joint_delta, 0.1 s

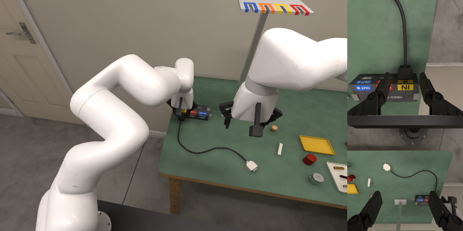R joints 57 -23 -19 118 -8 84 -140, 368 -134 1088, 0 0 -100, 0 100 0, 89. L joints 58 36 -43 93 27 62 -173, 601 89 875, 0 1 -100, 1 100 1, 59. Camera -23 15 1507, 68 13 -72, 18 -98 0

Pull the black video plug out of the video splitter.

R500501500500500500500500 L498500501503502495498500
